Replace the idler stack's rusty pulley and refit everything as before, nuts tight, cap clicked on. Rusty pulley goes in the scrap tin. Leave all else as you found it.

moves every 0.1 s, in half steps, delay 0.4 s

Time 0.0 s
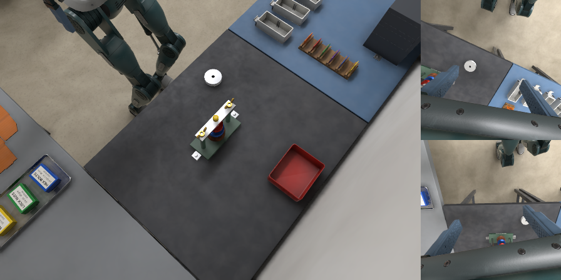C569 R427633380501600499549500587110e354589366 L485644419500600501549500587110e503593491

hold
B502498499
B506494497
B511489494
B516484491
B522478488
B526473485
B530469483
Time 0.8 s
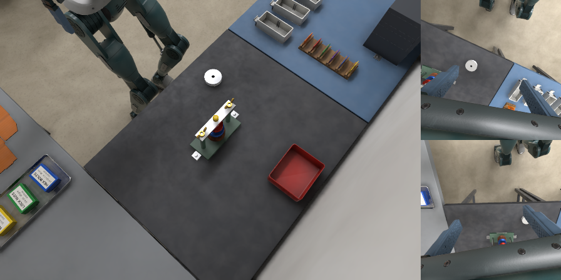C569 R427632377501600499550501587110e354589363 L486644415500600500550500587110e504593487

B532467482
B535465481
B536464480
B536463480
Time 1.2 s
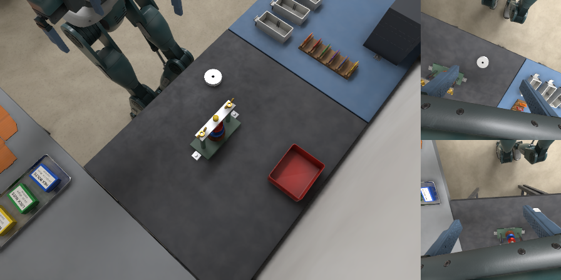C569 R427633361500600499553501585110e353589350 L487644397500600501554500584110e508594468

B536463480
B534464481
B532467482
B529470484
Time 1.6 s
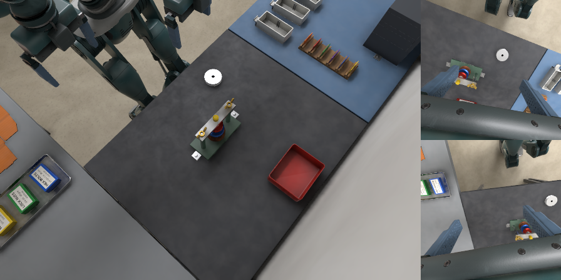C569 R425633336500600499559500581110e351589332 L487644367500600501559500581110e512594441

B526474486
B521479488
B516484491
B510489494
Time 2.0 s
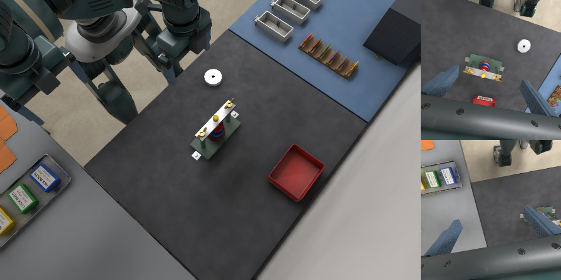C569 R422633316500600499563500578110e348589316 L486644344500600501563499577110e515594415

B505495497
hold
hold
hold
